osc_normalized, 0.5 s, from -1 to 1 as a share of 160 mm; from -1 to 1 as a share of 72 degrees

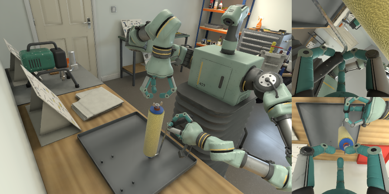R 477 5 332, 2 -4 -100, 49 87 -2, 28, tips 0 -22 133, 19 11 132, -19 11 133. L 374 14 170, 0 -99 -12, 97 -3 25, 21, tips 0 15 127, 22 -10 132, -15 -4 130. Base. Camera 874 413 654, -57 -65 -50, -78 63 6

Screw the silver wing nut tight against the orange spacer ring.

[-0.104, -0.559, 0.134, 0.005, 0.002, 0.181, 0.60, 0.000, 0.000, 0.000, 0.000, 0.000, 0.000, 0.000, 0.000, 0.000, 0.010, -0.227, -0.021, 0.154, 0.001, 0.080, 0.91, 0.000, 0.000, 0.000, 0.000, 0.000, 0.000, 0.000, 0.000, 0.000, 0.000, 0.000, 0.000]
